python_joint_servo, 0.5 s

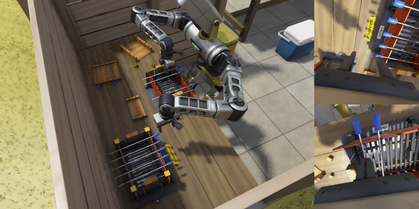R joints 106 22 -91 126 -75 86 -75, 280 -34 152, 1 -1 -100, 5 100 -1, 4. L joints 109 57 -95 86 -81 101 -63, 475 337 207, 0 0 -100, 100 -5 0, 60. Torso joints 326. Base. Camera 688 748 1096, -22 -51 -83, -90 44 -4
right.servo_j([1.858, 0.392, -1.597, 2.193, -1.311, 1.493, -1.303])
right.gripper.move(0.004)
left.servo_j([1.895, 0.991, -1.656, 1.507, -1.409, 1.768, -1.097])
left.gripper.move(0.060)
torso.move(0.326)
base.move(0.000, 0.000, 0.000)

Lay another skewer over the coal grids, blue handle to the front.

right.servo_j([1.856, 0.392, -1.598, 2.194, -1.313, 1.492, -1.302])
right.gripper.move(0.028)
